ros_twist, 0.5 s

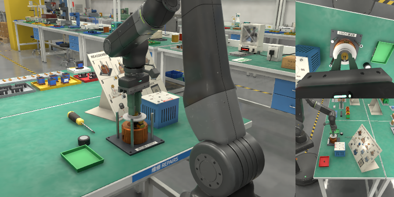R 364 -307 119, 0 0 -100, 36 93 0, 22. Base. Camera 86 553 469, 25 -91 -32, -96 -26 1

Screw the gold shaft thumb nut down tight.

twist: {linear: {x: 0.000, y: 0.000, z: 0.000}, angular: {x: 0.00, y: 0.00, z: -0.08}}
gripper: {position: 0.032}
cmd_vel: {linear: {x: 0.000, y: 0.000}, angular: {z: 0.000}}
